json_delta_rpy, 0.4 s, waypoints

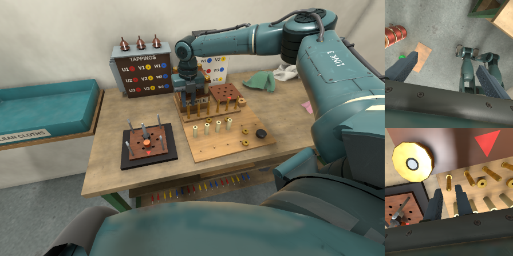R 545 -278 109, -1 1 -100, -24 -97 -1, 24. L 332 365 313, 0 0 -100, 0 -100 0, 110. Base. Head -30 48. Camera 98 -39 513, 58 -34 -74, -50 -87 0

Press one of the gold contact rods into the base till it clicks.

{"right": {"position": {"x": -0.7, "y": 0.6, "z": -29.9}, "rotation": {"roll": -0.7, "pitch": -0.3, "yaw": -0.5}}, "left": {"position": {"x": 0.1, "y": 0.0, "z": 0.0}}, "base": {"forward": -0.1, "left": -0.1, "turn_left": 0.0}}
